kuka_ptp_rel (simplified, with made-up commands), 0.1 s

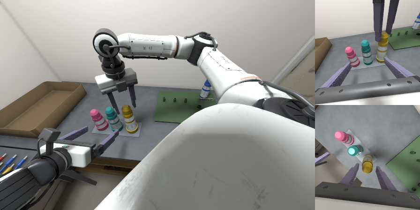R joints 94 45 -84 105 -86 97 -106, 450 -200 182, 1 0 -100, -25 -97 -1, 66. L joints 78 35 -97 123 -150 43 -123, 457 -65 134, 48 -66 -57, -81 -59 0, 128. Torso joints 376. Base. Head -47 45. Camera 125 -59 527, 48 -51 -71, -73 -68 0

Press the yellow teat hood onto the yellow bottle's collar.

R: PTP_REL {A1 0.98, A2 0.06, A3 0.69, A4 0.13, A5 1.07, A6 1.14, A7 0.28}
